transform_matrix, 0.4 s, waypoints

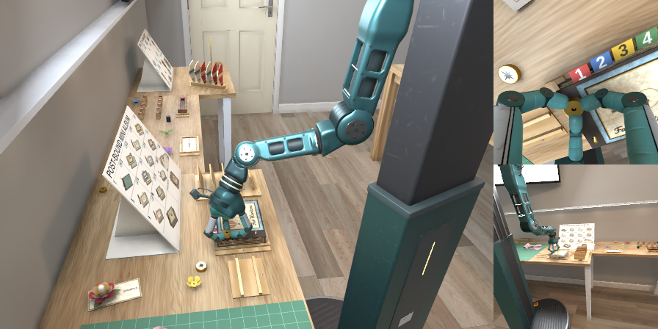R 189 320 26, 0 -1 -100, 22 -98 1, 18, tips 0 -20 135, 14 8 135, -14 8 135. Base. Camera -493 643 709, 75 -42 -52, -48 -88 1
matrix: 0.976 0.216 -0.004 0.189 0.216 -0.976 -0.007 0.320 -0.006 0.006 -1.000 0.026; gripper: 0.018; thumb: 0.000 -0.020 0.135; index: 0.014 0.008 0.135; middle: -0.014 0.008 0.135
base: 0.000 0.000 0.000

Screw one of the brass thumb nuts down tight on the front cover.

matrix: 0.992 -0.127 -0.003 0.190 -0.127 -0.992 -0.001 0.322 -0.003 0.001 -1.000 0.027; gripper: 0.003; thumb: 0.000 -0.005 0.125; index: -0.004 -0.002 0.120; middle: 0.004 -0.003 0.119
